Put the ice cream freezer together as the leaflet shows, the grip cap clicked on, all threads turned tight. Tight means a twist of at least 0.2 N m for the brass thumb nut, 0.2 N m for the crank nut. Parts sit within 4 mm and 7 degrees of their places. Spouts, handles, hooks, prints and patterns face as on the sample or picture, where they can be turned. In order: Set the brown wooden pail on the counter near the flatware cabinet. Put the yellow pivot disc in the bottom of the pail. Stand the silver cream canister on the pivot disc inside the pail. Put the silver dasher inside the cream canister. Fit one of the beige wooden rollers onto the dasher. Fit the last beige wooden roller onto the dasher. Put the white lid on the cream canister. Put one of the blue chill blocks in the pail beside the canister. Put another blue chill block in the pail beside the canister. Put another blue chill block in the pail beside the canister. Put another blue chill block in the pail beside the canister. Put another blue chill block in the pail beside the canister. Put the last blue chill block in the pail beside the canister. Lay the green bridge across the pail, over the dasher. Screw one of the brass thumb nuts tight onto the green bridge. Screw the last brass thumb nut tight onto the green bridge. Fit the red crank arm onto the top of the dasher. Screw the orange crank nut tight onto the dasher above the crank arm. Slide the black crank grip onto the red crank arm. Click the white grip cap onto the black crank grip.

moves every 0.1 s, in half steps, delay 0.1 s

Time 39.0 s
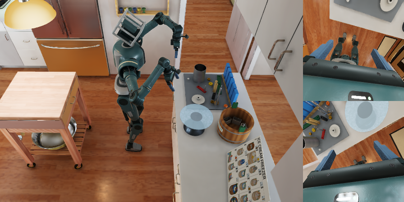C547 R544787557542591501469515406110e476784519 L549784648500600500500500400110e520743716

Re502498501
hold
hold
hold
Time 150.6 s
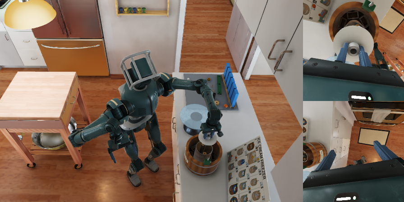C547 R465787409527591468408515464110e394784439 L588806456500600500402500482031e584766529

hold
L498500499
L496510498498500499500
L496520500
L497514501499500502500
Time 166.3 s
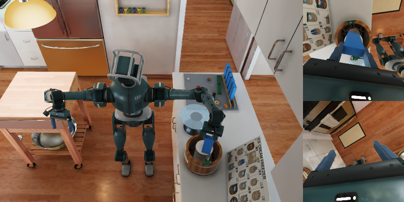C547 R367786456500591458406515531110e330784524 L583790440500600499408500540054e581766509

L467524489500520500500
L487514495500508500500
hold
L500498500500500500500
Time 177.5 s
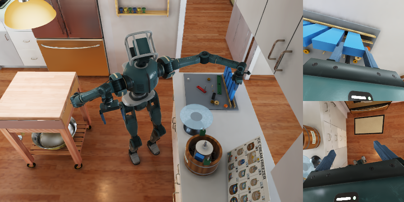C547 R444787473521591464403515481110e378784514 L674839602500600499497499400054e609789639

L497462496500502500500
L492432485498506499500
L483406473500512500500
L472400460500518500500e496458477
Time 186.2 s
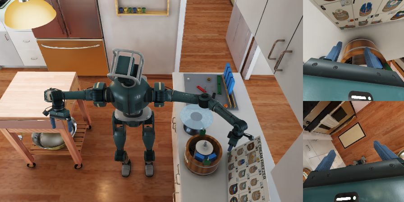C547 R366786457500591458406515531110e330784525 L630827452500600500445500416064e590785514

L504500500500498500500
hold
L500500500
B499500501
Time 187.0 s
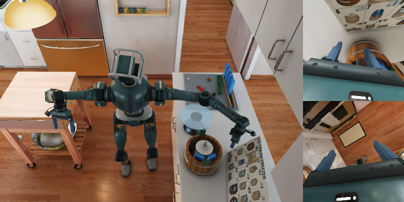C547 R371787457502591458405515528110e332784525 L636827462500600500449500414064e592785519

B455521550
B447524558
B442525563
B441526565
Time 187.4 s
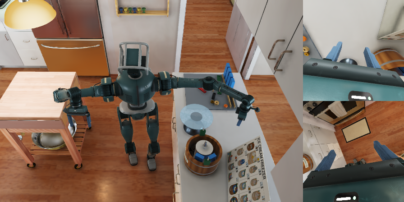C547 R397787465508591459402515513110e346784526 L658827511500600500464500407064e604785557

B440526566
B441526564
B445524560
B452521554
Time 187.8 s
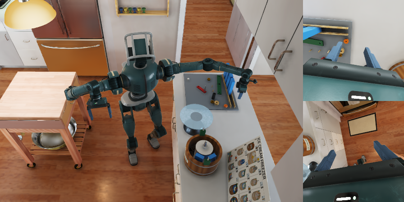C547 R426786481516591461401514494110e364784530 L673827576500600499482499402064e611785611

B459518546
B469515535
B479510524
B490505512
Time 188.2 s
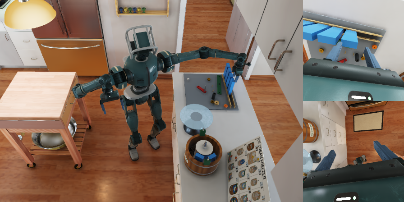C547 R442786493521591463403514481110e376784535 L676827619500600499495499400064e610785650

hold
hold
hold
hold
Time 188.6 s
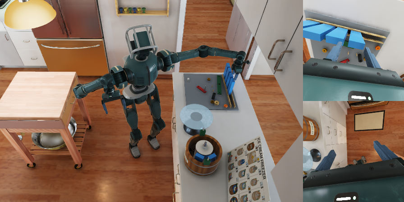C547 R444787494521591464403515480110e378784535 L675827622500600500496500400064e609785655

hold
hold
hold
hold
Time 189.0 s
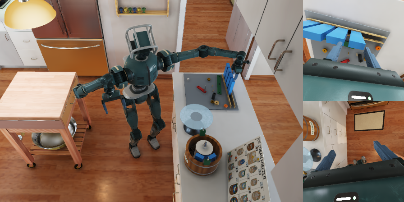C547 R444787494521591464403515480110e378784535 L675827623500600500496500400064e609785655

L498496495
L497492489500500500497
L497502485
L496516486498500499500
hold
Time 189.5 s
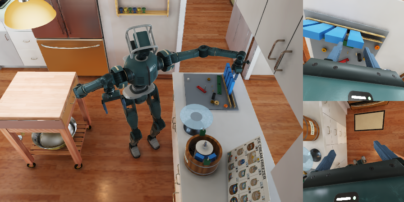C547 R444787494521591464403515480110e378784535 L675827621500600500496500400061e609785654

L500506500
hold
hold
hold
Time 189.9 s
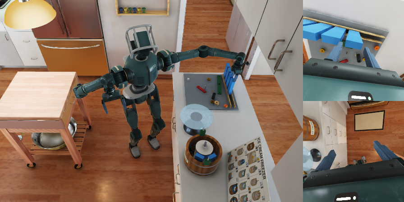C547 R444787494521591464403515480110e378784535 L675829620500600499496499400061e609785655

hold
L498510499
L499522497
L500534500
L500540500499502502500
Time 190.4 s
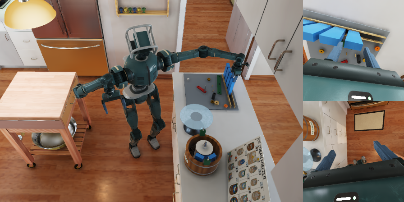C547 R444787494521591464403515480110e378784535 L675832620500600499496499400061e609786656

L500536500
L500524500500500500500
L500510500
L500504500
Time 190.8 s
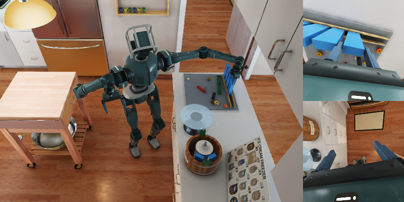C547 R444787494521591464403515480110e378784535 L675838620500600499495499400061e609789657

hold
L500500500500500500487
hold
hold
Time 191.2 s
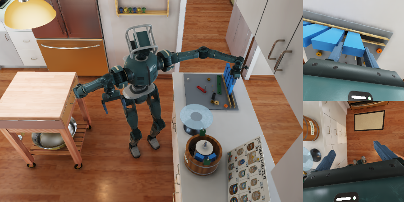C547 R444787494521591464403515480110e378784535 L675839620500600499495499400054e609789657

hold
hold
L500500500500500500493
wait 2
L500484500
L499464497
L493432487500498500500
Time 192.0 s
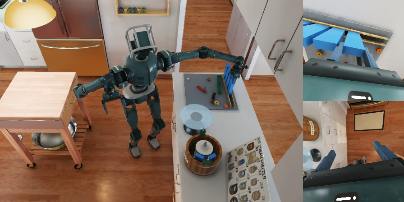C547 R444787494521591464403515480110e378784535 L675837620500600499496499400054e609789657

L484410480500494500500
L474400468500490500500e494460481
L467404457500486500500e494456478
L461408449500484500500e492458473
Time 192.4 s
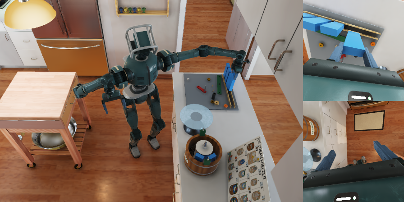C547 R444787494521591464403515480110e378784535 L671818615500600499501499400054e609783654

L461410447500484500500e492460468
L461414447500484500500e491460463
L461420449500486500500e487460461
L471442461500490500500e488470468
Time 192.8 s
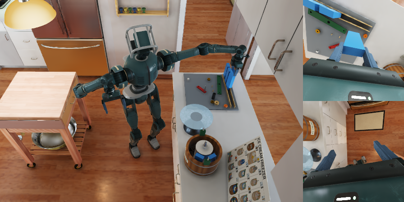C547 R444786494521591464403515480110e378783536 L662800603499600499513499401054e607774647

L482464474500492500500e491482479
L491484488e496492491
L497494496e498498499
L500498500e498500499
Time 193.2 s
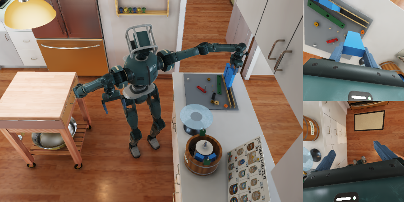C547 R444787494521591464403515480110e378784536 L659793599499600499518500402054e605769642

Le498500499
hold
hold
hold
B502499496
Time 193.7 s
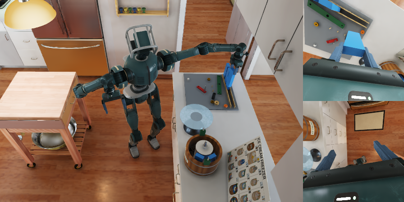C547 R444786494521591464403515480110e378784536 L659793599499600499517500402054e605769642

B507495486
B515489471
L497496494501500498500 B523483457
B529479445
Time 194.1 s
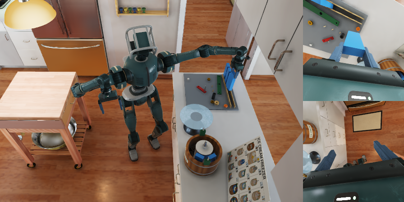C547 R436786492519591462402514486110e374784536 L656793584499600499512499401054e605769633

B533475435
B535472428
B536471428
B535472429
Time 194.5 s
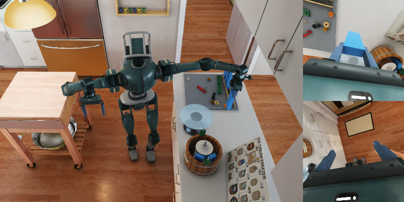C547 R407787484511591459401515506110e356784540 L641793531500600500492500400054e602769592

L499498502 B533474434
B529478441
B524482453
B517487465
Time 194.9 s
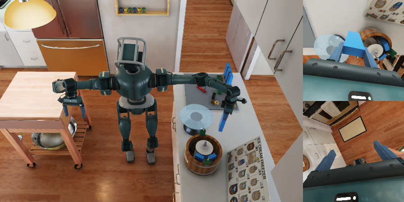C547 R377787483503591458404515524110e338784548 L617793484500600500473500404054e589769550

B509493481
hold
hold
hold
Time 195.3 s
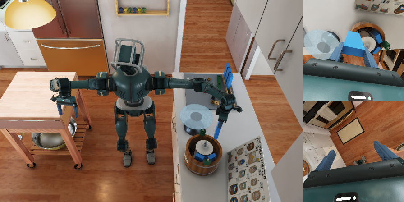C547 R370787484501591458405515529110e332784552 L609793473500600500468500405054e583769536

hold
hold
L492484498500498500500
L481470494500496500500
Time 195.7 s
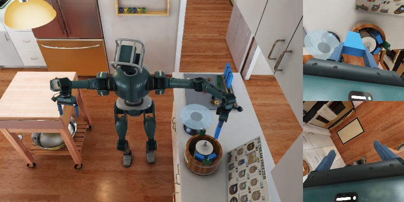C547 R370787484501591458405515529110e332784552 L609793474500600500469500405054e583769537

L449462486500490500500e483476493
L417464477500484500500e485474499
L397474480500482500500e493480505
L390488485500480500500e496488507
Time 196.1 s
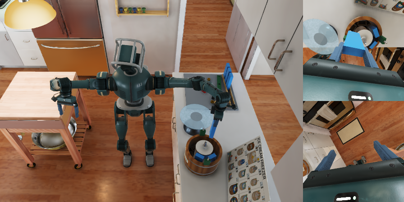C547 R370786484501591458405515529110e332783552 L596786470500600500477500403054e580765536

L391498482500480500500e492492498
L397506471500480500500e483492481
L416522450500482500500e471496461
L441536436500486500500e461502449
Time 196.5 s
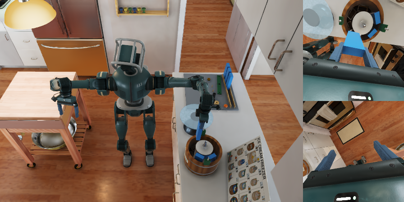C547 R370786484501591458405515529110e332784552 L574787465500600500491500400054e578763535

L470540447499490502500e472508460
L488534471e491510479
L499518490
L501504498500500500500
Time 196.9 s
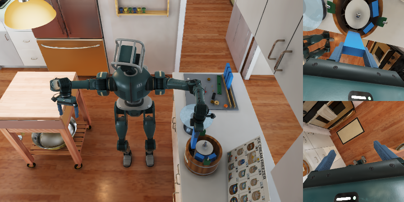C547 R370786484501591458405515529110e332784552 L568795456500600500497500400054e573764527

hold
hold
hold
hold
L501496503
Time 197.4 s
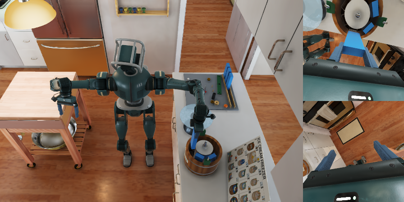C547 R370787484501591458405515529110e332784552 L568795455500600500497500400054e573765526

L501496503
hold
hold
L500514500
L502534501500502500500
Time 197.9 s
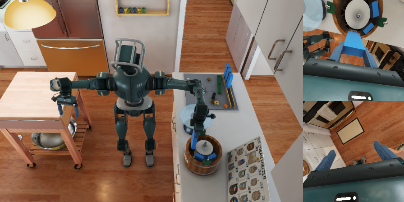C547 R370787484501591458405515529110e332784552 L568795456500600500498500400054e573765527

L501560503
L499580502
L500592500e526534512
L500592500e522530510
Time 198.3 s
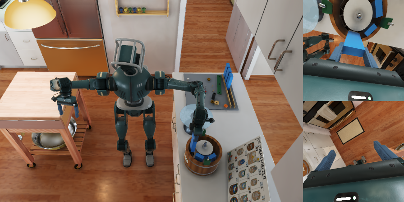C547 R370787484501591458405515529110e332784552 L568807456500600500497500400054e577770528

L499574502e515524506
L499552502
L500532500
L500522500
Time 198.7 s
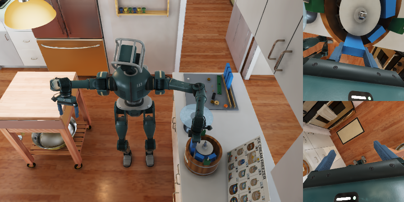C547 R370787484501591458405515529110e332784552 L568823456500600500497500400054e581776530

L500522500
L499528502
L499538502
L500546500
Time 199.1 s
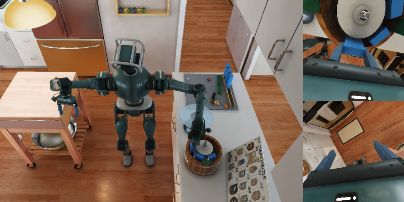C547 R370787484501591458405515529110e332783552 L568829456499600500497500400054e582778530

L500538500
L500522500
L499508502
L499500502
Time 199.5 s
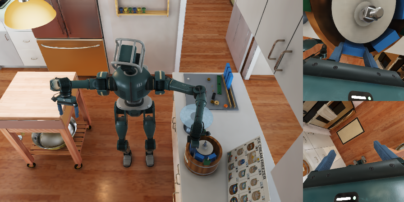C547 R370787484501591458405515529110e332783552 L568838456499600500497500400054e583781530

hold
hold
L500502500500500500510
hold
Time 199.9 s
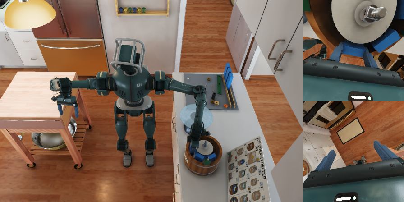C547 R370787484501591458405515529110e332783552 L568838456499600500497500400054e583781530

hold
L500500500
hold
hold
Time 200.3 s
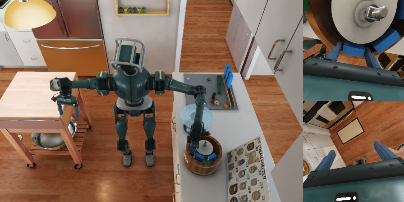C547 R370787484501591458405515529110e332783552 L568838456499600500497500400064e583781530

L503486499
L508468498500502500500
L527448496500504500500e493478501
L550438495500508500500
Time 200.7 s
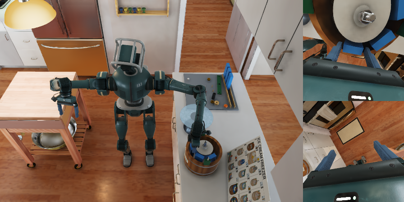C547 R370787484501591458405515529110e332783552 L569833455499600500496500400064e583780530

L574444495500510500500
L588460498500514500500
L600474504501516498500
L601486512501516498500
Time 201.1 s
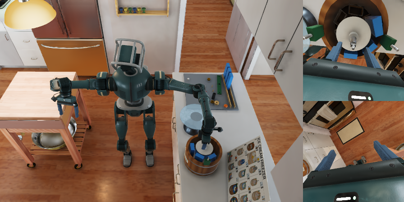C547 R370786484501591458405515529110e332784552 L586823455499600499487499401064e581778530

L600496521501518498500
L602502530501518498500e504504502
L598506542500518500500e509504509
L591506550500520500500e514506517
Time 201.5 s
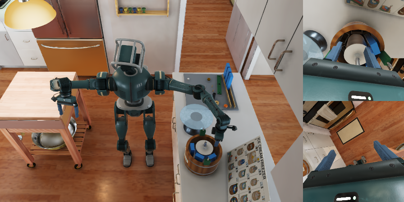C547 R370786484501591458405515529110e332784552 L608822460500600500475500403064e581779529

L585510558501520498500
L580510566501518498500
L572510573500516500500
L566510579500516500500
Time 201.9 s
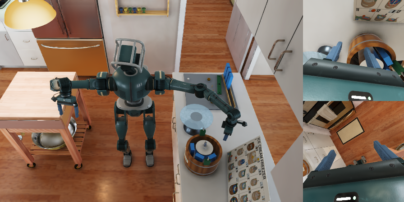C547 R370787484501591458405515529110e332784552 L626824473500600500461500408064e586781534

L558512582501516498500
L547512576501516498500
L533510557500510500500
L520508538500506500500
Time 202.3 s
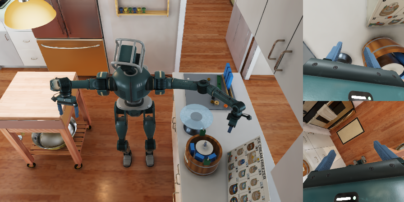C547 R370787484501591458405515529110e332784552 L637826489500600500451500413064e592784547

L508504518
hold
hold
hold
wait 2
